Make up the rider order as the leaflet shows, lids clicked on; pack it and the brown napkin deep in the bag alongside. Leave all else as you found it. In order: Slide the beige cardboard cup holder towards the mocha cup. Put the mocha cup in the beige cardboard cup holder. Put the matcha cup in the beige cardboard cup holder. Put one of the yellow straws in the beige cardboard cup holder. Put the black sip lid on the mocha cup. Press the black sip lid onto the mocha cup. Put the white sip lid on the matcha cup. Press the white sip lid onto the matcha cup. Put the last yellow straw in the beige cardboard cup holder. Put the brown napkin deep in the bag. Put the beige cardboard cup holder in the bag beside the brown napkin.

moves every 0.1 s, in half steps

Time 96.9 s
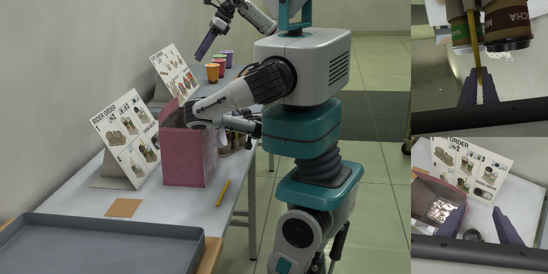C521 R487596706443582498496500600060e581590723 L524654711479507597402500479010e489618599

hold
R500500500500500500485 L500502500500500500540
L500502500500500500540
L500502500500500500540
L500502500500500500540
L500500500500500500540
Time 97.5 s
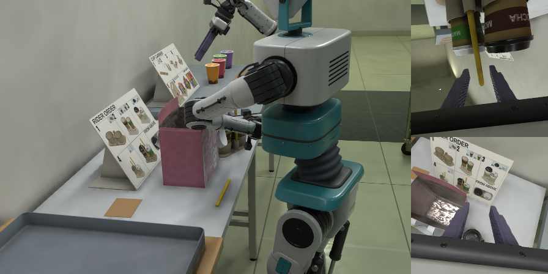C521 R487597706443582498496500600045e581590723 L524655711479507598402500479051e489618598

L500500500500500500540
L500500500500500500540
L500500500500500500524
hold
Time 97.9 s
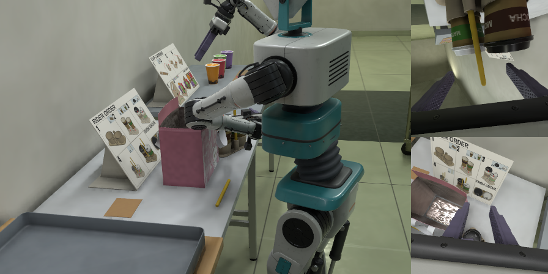C521 R487596706443582498496500600045e581590723 L524655711479507597402500479116e489618598

hold
hold
hold
L500486500
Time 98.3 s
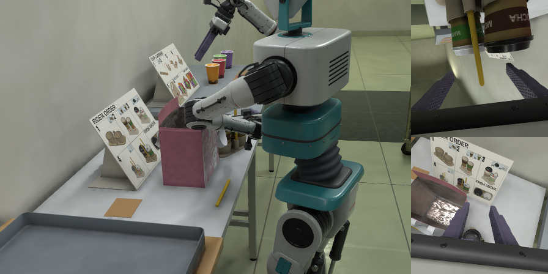C521 R487596706443582498496500600045e581590723 L524655711479507597402500479116e489618598

L500462500
L498440499e480468501
L497426501e478458505
L501416498500504500500e471450500
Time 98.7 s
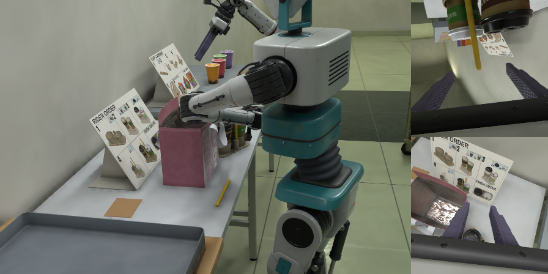C521 R487596706443582498496500600045e581590723 L524643711479507597402500479116e485612599

L503406495500510500500e462440492
L503402481501520498500e446430472
L503404459501530498500e432422447
L501414439502540501500e422424414
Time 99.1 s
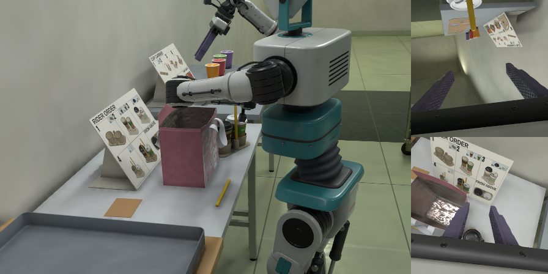C521 R487597706443582498496500600045e581590723 L525623706493507599400500493116e474597593

L501430422502548501500e425436387
L501448415500552500500e437450373
L498468418493552500500
L497484427489548502500
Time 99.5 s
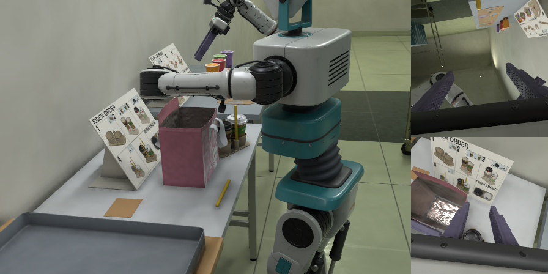C521 R487596706443582498496500600045e581590723 L525610689529509595404500529116e460585567

L498494437488542504500
L496498440487542506500
L493500438485546509500
L487504435485548512500
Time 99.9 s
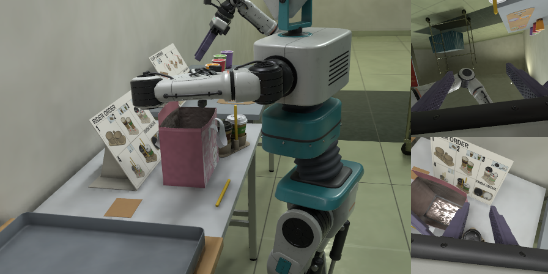C521 R487597706443582498496500600045e581590723 L524609675557520580419500558116e457586552

L487506435484550514500
L484508433484552518500
L482508429483556522500
L475510424483560527500
